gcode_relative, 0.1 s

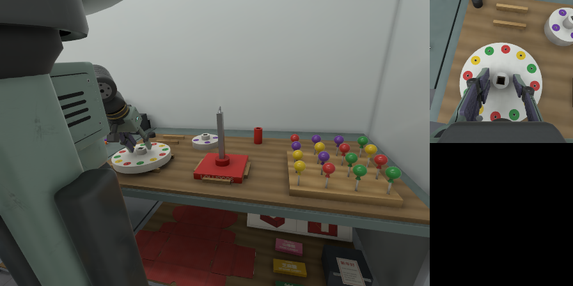R 616 88 84, 52 0 -86, 0 -100 0, 47. Base. Camera 6 -255 335, 92 14 -38, 12 -99 -6

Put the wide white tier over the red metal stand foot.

G91 G1 X0.0 Y0.0 Z0.0 A0.0 B0.0 C0.0 S45.7
